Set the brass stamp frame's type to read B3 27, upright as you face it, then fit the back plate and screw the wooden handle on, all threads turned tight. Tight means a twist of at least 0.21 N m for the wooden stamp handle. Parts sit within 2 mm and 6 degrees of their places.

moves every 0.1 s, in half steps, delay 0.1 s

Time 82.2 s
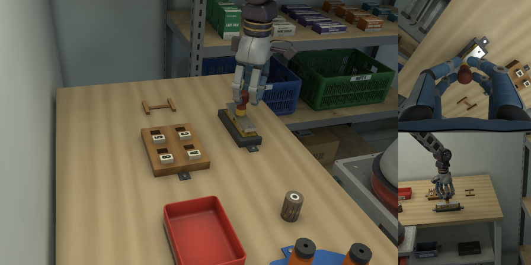C534 R537600437503600496458498409004t519489644i518509643m482520647r482479647e591470402

Rt500505498
R500502500t500498502i500503502m500487496r500513496
Rt500493503i500509504m500494499r500507499
Rt500494502i500508503r500507498
Rt500501500i500499500m500487496r500514496
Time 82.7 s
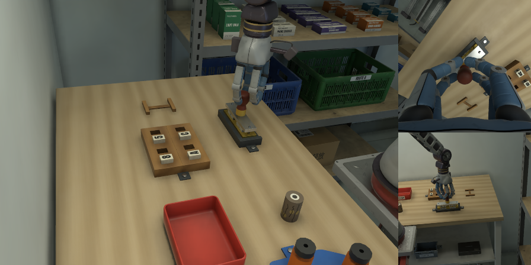C534 R537600437503600497458498409005t519488645i518509644m482521647r482479647e590470402

Rt500506498i500492497m500483494r500517494
R500504500t500502499i500497499m500488496r500513496
Rt500491501i500509501m500497498r500503498
R500504500t500485503i500518504m500503500r500497500
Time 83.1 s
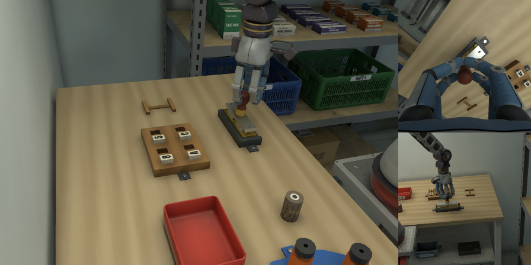C534 R537601437503600497458498409000t519490644i518507643m482520647r482479647e590470402

Rt500487502m500504500r500496500
R496502501m500504500
R493498504502500501500r500498500
R487494506505500503500m500501500
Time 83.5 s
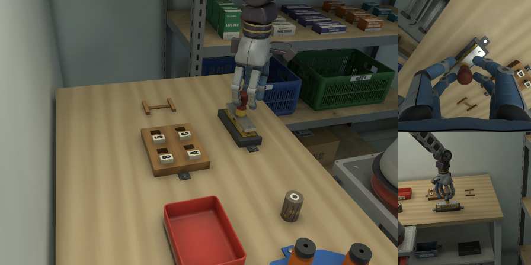C534 R537601437503600497458498409031t519476646i518523647m482524647r482476647e590470403

R485492506506500505500
R487494506
R493496504503492503500
R496498501501454502500r500501500
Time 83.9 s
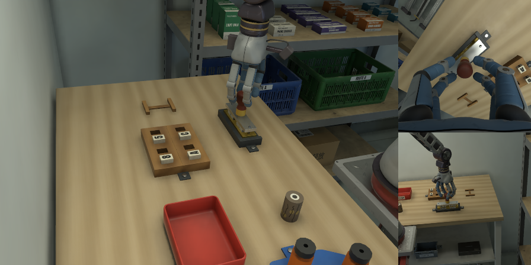C534 R534600438501600500458500409032t519475646i518524647m482525647r482475647e590470402

R500500500500414500500
R500500500500392500500
R500500500500388500500
R500500500500388500500
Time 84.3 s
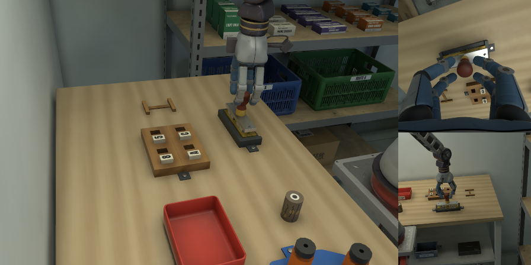C534 R534600438500600500518500402032t519475646i518524647m482525647r482476647e590470402

R500500500500394500500
R500500500500432500500
R500500500500472500500
hold
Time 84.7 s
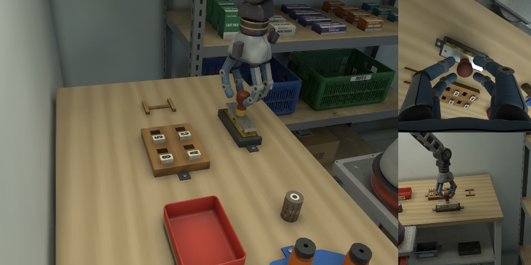C534 R534600438500600500570500429032t519475646i518524647m482525647r482476647e590470402

hold
R500500500500504500500t500501500i500498500m500498500r500502500
R502500499500506500500t500504500i500495500m500495500r500505500
Ri500495500
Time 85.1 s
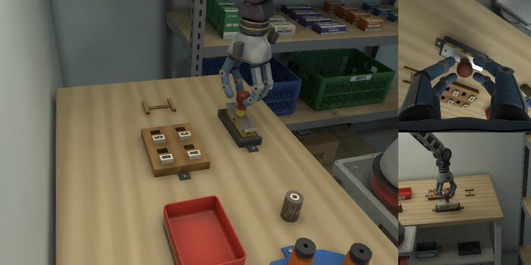C534 R534600438500600500570500428029t519477646i518522647m482523647r482478647e590470402

Rt500504500i500494500m500495500r500505500
Rt500504500i500494500m500495500r500505500
Rt500504500i500494500m500495500r500505500
Rt500504500i500494500m500495500r500505500
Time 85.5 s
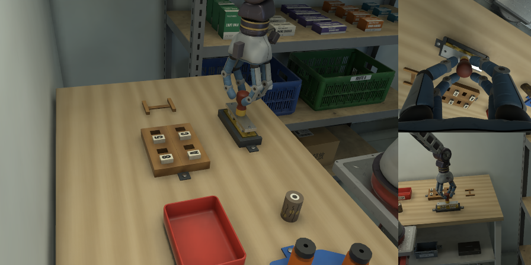C534 R534600438500600500569500428017t519482646i518515647m482517647r482483647e590470402

Rt500504500i500495500m500495500r500505500
Rt500504500m500495500r500505500
R500500500500504500500t500504500m500495500r500501500
R500500500500524500500t500504501m500499500
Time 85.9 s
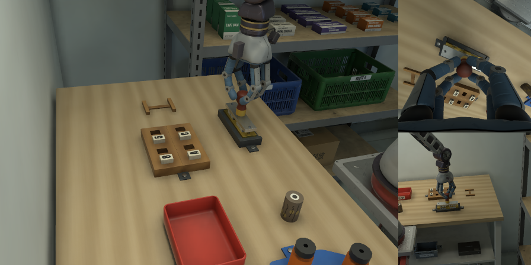C534 R534600438500600500569500428009t519486646i518512647m482513647r482487647e590470402

R500500500500548500500t500504498i500490496m500491496r500510496
R500500500500576500500t500509495i500482492m500483492r500518492
R500500500500598500500i500483492r500518492
R500500500500610500500t500508497i500486493
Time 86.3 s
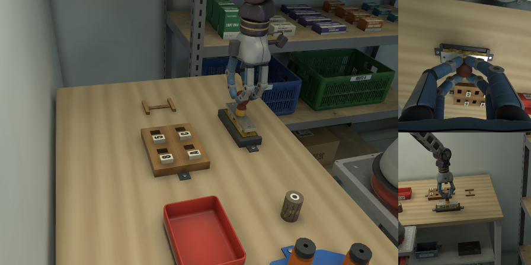C534 R534600438500600500535500406000t519491645i518507646m482509645r482489646e590470402

R500500500500614500500t499508497i500485492m500484493r500518492
R500500500500614500500t499509496i500483491m500482492r500520491
R500500500500612500500t499509496i500481490m500481491r500522490
R500500500500612500500
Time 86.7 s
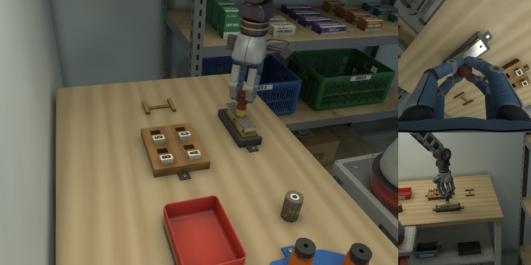C534 R534600438500600500456500410000t519493644i518507646m482509646r482489646e590470402

R502500501500614500500i500482490
R502500501498614501500t499507497i500484492m500483492r500520491
R500500500498612501500t499505498i500485493m500484493r500518492
R500500500498612499500i500487494m500486494r500516493
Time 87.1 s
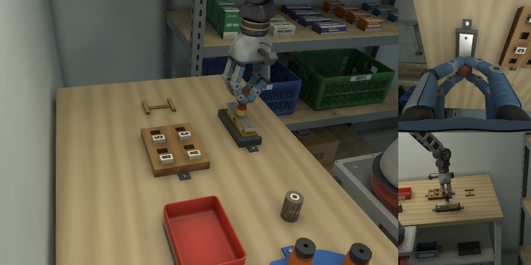C534 R534600438499600500405500470000t519494644i518508646m482509646r482489646e591470402

R500500500498614499500t499504498i500488494m500487494r500515493
R502500499500614500500t499503499i500490495m500489496r500513495
R502502499500612500500t499502499i500491496m500490496r500512495
R499502498498612501500i500492496
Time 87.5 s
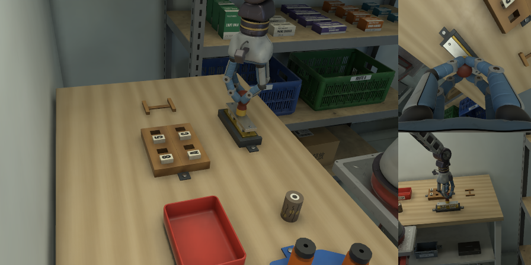C534 R534600438500600500412500548000t519494644i518508646m482509646r482490647e590470402

R500502500498614501500t499501500i500493497m500491497r500510496
R500502500500614500500m500492497
R502500499500612500500t499500500i500494497r500509497
R501502498500612500500m500493497r500508497
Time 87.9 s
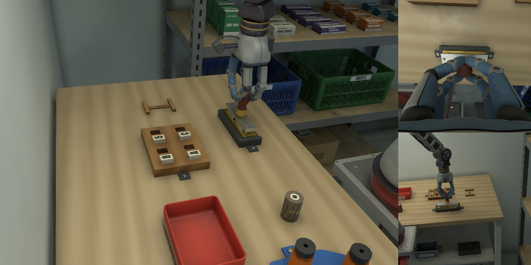C534 R534600438500600500474500596000t519493645i518508646m482509646r482490646e590470402

R501502498498614501500i500495498m500494498r500507497
R499502498498614501500t499499500i500496498
R500502500500612500500i500495498
R500500500500612500500t499500500m500493497r500508497
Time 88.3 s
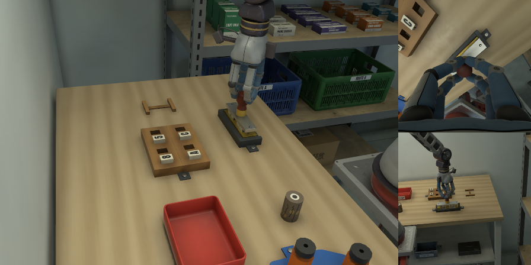C534 R534600438500600500560500580000t519493645i518508646m482510646r482490646e590470402

R499500498500614500500t499502499i500493496m500491496r500510496
R499502498500614500500t499503499i500491496m500489496r500512495
R499502498500612500500
R500500500500612500500t499503499i500490496m500488496r500513495
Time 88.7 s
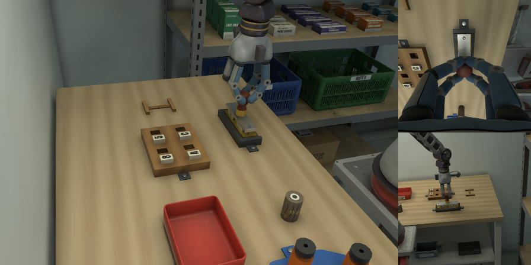C534 R534600438500600500598500522000t519493644i518508646m482509646r482490646e590470402

R500500500500606500500
R498502501500568500500i500491496m500490496r500512495
R498502501502528499500t499501500i500494497m500493497r500509496
Rt499499500i500496498m500495498r500507497
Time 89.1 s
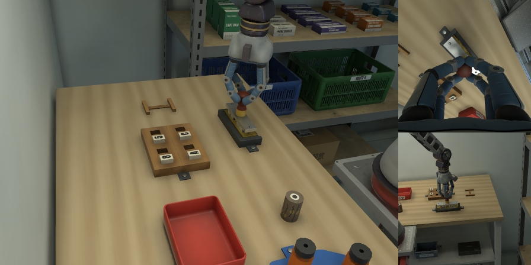C534 R534600438500600500593500463000t519493645i518508646m482509646r482489647e590470402

hold
R500502500500498500500i500496498
R500502500500496500500t499497501i500500499m500498499r500503499
R500500500500490500500t499491502i500507500m500506500r500496500
R498500501500478500500t499488502i500512501m500510500r500491500
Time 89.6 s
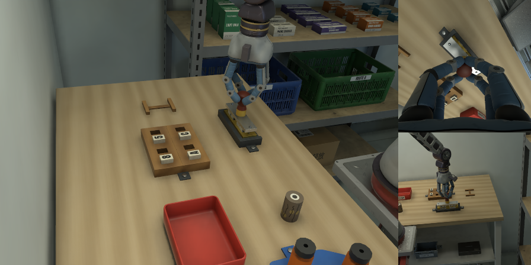C534 R534600438500600500593500463001t519491645i518509646m482510646r482489647e590470402

R500502500500464500500t499489501i500512501m500511500r500490500
R500502500500432500500i500509500m500508500r500492500
R500500500501404502500t500498500i500503500m500504500r500497500
R500498500501388502500m500501500
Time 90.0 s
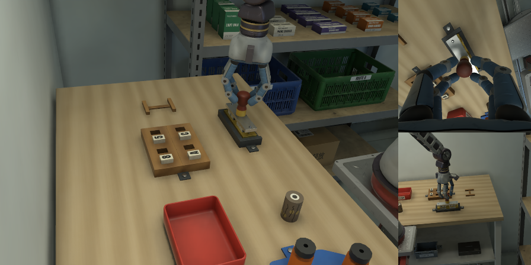C534 R534600438500600500599500490025t518479646i518520647m482520646r482480647e590470402

R500500500500386500500
R500500500502386499500
R500500500502384499500
R500500500500384500500
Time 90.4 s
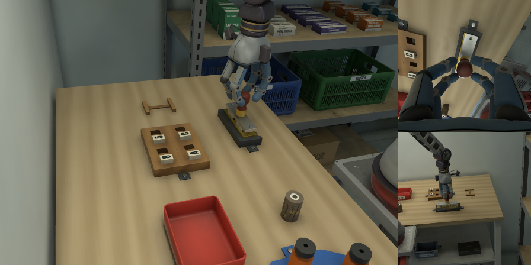C534 R534600438500600500576500565026t518479646i518521647m482521646r482479647e590470402

R498500501500386500500
R501500502500386500500
R500500500500386500500
R500500500500386500500
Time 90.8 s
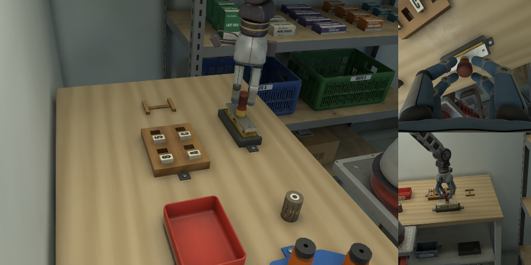C534 R534600438500600500504500600026t518479646i518521647m482521646r482479647e590470402

R500500500500384500500
R500500500500384500500
R500500500500386500500
R500500500500386500500
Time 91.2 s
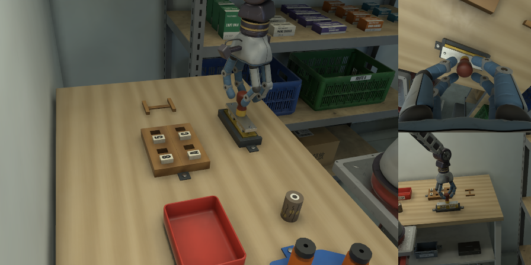C534 R534600438500600500430500571026t518479646i518521647m482521646r482479647e590470402

R500500500500386500500
R500500500500384500500
R500500500502384499500
R500500500502386499500
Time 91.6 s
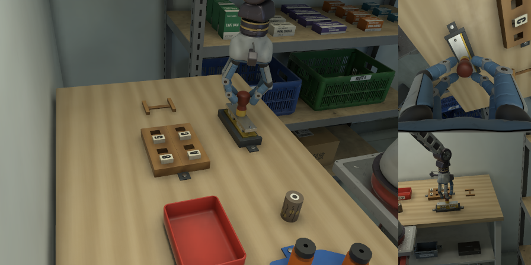C534 R534600438500600499400500497026t518479646i518521647m482521646r482479647e590470402

R500500500500386500500
R500500500500386500500
R500500500500386500500
R500500500500384500500
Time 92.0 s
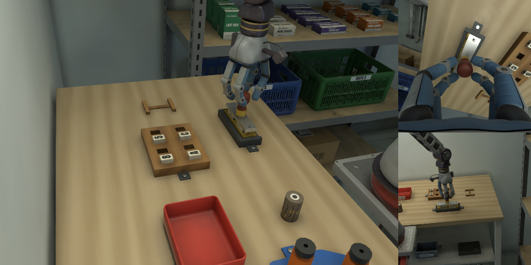C534 R534600438500600500442500419026t518479646i518521647m482521646r482479647e590470402

R500500500500384500500
R500500500500386500500
R500500500502386499500
R500500500502386499500
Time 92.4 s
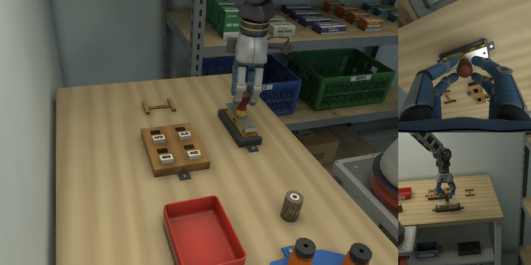C534 R534600438500600500510500401026t518479646i518521647m482521646r482479647e590470402

R500500500500392500500
R500500500500430500500
R500500500500472500500
hold
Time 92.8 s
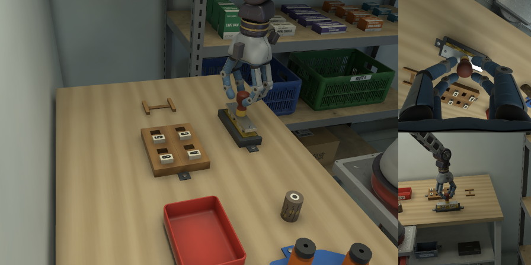C534 R534600438500600500573500432026t518479646i518521647m482521646r482479647e590470402

hold
R500500500500504500500t500501500i500498500r500502500
R500500500500506500500t500505500i500495500m500496500r500505500
hold
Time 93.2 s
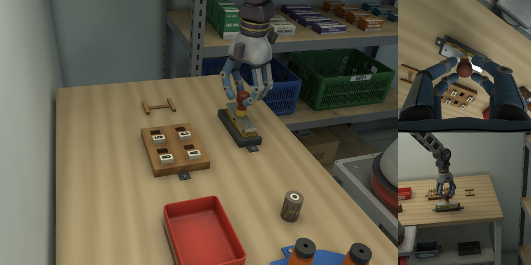C534 R534600438500600500573500432025t518479646i518520647m482521646r482480647e590470402

Rt500505500i500495500m500496500r500505500
Rt500505500i500495500m500496500r500505500
Rt500505500i500495500m500496500r500505500
Rt500504500i500495500m500496500r500505500
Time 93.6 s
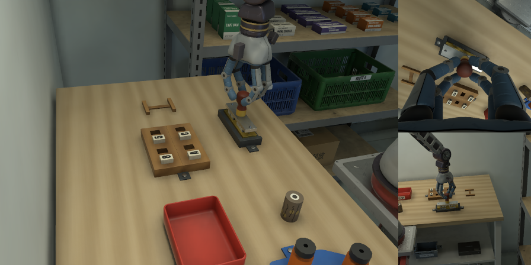C534 R534600438500600500572500430013t518486646i518515647m482516646r482485647e590470402

R500500500500504500500t500503500m500496500r500501500
R500500500500522500500t500501499i500499499m500498500r500501499
R500500500500548500500t500510495i500485493m500486494r500516493
R500500500500578500500t500519490i500473485m500475486r500528485
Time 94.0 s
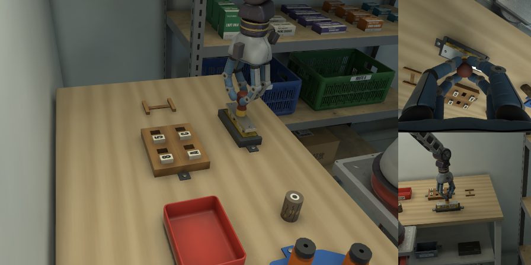C534 R534600438500600500567500426007t518488647i518512647m482513647r482487647e590470402

R500500500500600500500t500520490i500472484m500473485r500529484
R500500500500610500500t500511495i500480490m500482491r500520490
R500500500500614500500t499507497i500482491m500484492r500519491
R500500500500614500500
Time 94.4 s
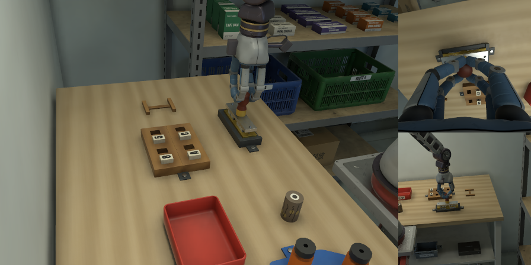C534 R534600438500600500499500400000t520496643i518509645m482510645r482490646e590470402

R500500500500614500500
R500500500498614501500t499506497i500483492m500485493r500518492
R501500502498614501500t499505498i500485493m500487494r500516493
R501500502500614500500t499504499i500486494m500488495r500515494
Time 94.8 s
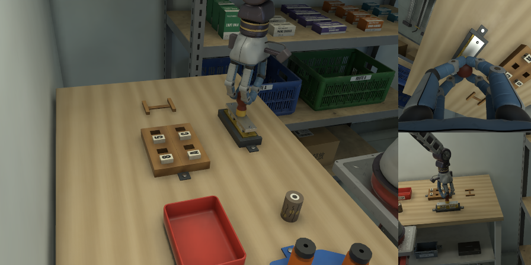C534 R534600438500600500433500425000t520496644i518509645m482510645r482490646e590470402

R500500500500612500500t499503499i500487495m500489496r500514495
R500500500500612500500i500488495m500490496r500513495
R500500500500614500500t499501499i500490496m500492497r500511496
R500502500500614500500t499499500i500493497m500494498r500508497
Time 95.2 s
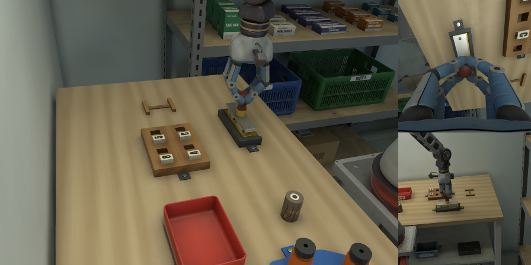C534 R534600438500600500400500496000t520496644i518509646m482510646r482490646e590470402

R500502500498614501500t499498501i500495498m500496499r500506498
R500502500498614501500i500496498m500497499r500505498
R500502500500614500500i500496499
R502502499500614500500t499498501i500497499m500498499r500504498
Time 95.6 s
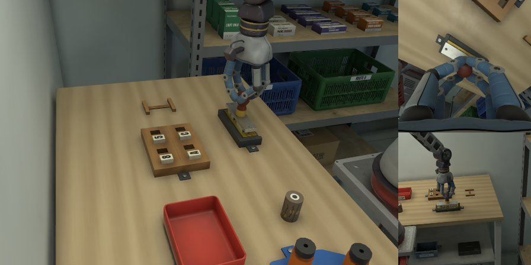C534 R534600438500600499429501570000t520495644i518509646m482510646r482490646e590470402

R502502499501614502500
R502502499500614500500t499497501i500498499m500499499r500503499
R500502500500612500500
R500502500500612500500t499498501i500497499m500498499r500504499
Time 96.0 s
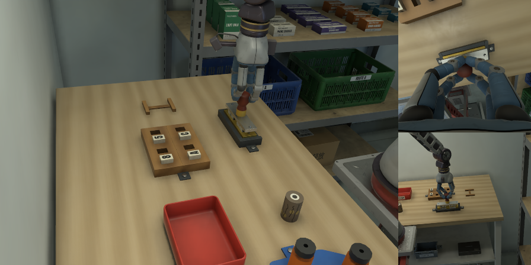C534 R534600438500600500512500599000t520494645i518509646m482511646r482490646e590470402

R500502500500614500500t499500500i500495498m500495499r500507498
R500502500500614500500t499502500i500493497m500493498r500508497
R500502500500614500500
R499502498500614500500t499501500i500494497m500495498
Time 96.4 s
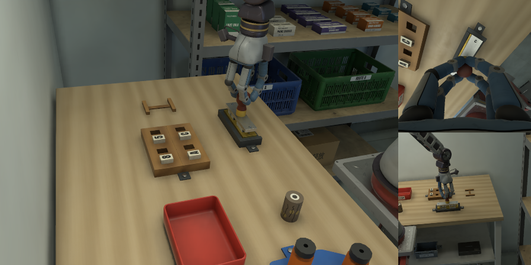C534 R534600438500600500574500567000t520494645i518509646m482510646r482490646e590470402

R499502498500614500500t499499500i500496498m500497499r500506498
R500502500500612500500i500497499r500505499
R500502500500606500500t499498501i500498499m500499500r500504499
R500502500500568500500r500503499
